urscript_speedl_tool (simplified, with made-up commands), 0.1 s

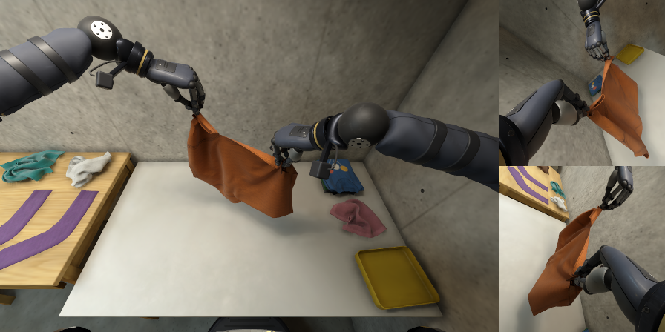R 85 373 344, -3 98 19, -82 -14 56, 0, tips 15 37 125, 21 52 126, 6 51 125, -13 47 122, -27 49 109. L -145 288 456, 20 96 18, -98 21 -2, 0, tips 12 -44 124, 22 -49 125, 5 -50 127, -13 -47 121, -28 -49 109. Base. Head 0 49. Camera 836, 0 75 66, 100 0 0

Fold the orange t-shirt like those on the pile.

right: speedl(in_tool([0.000, 0.000, 0.000, 0.00, 0.00, 0.00]), a=5)
right: rq_move(255)
right: set_thumb([0.000, 0.000, 0.000])
right: set_index([0.000, 0.000, 0.000])
right: set_middle([0.000, 0.000, 0.000])
right: set_ring([0.000, 0.000, 0.000])
right: set_little([0.000, 0.000, 0.000])
left: speedl(in_tool([0.000, 0.000, 0.000, 0.00, 0.00, 0.00]), a=5)
left: rq_move(255)
left: set_thumb([0.000, 0.000, 0.000])
left: set_index([0.000, 0.000, 0.000])
left: set_middle([0.000, 0.000, 0.000])
left: set_ring([0.000, 0.000, 0.000])
left: set_little([0.000, 0.000, 0.000])
set_base([0.000, 0.000, 0.00])
set_head([0.00, 0.00])
